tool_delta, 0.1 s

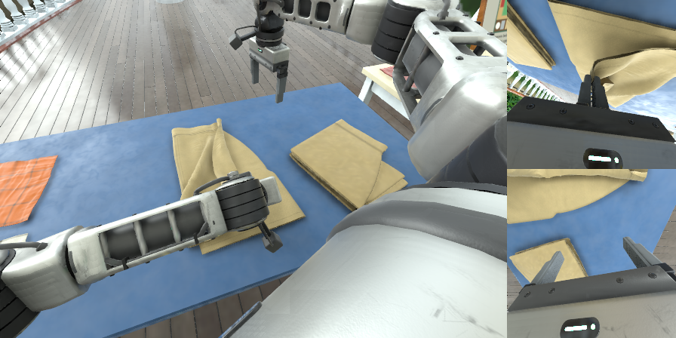R 37 325 576, 0 100 0, -53 0 85, 110. L -2 418 277, 6 80 60, -95 22 -20, 4. Base. Head -38 50. Camera 1337, 0 77 64, 100 0 0

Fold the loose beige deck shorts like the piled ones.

R497498500 L497512499498499497496 B500500480
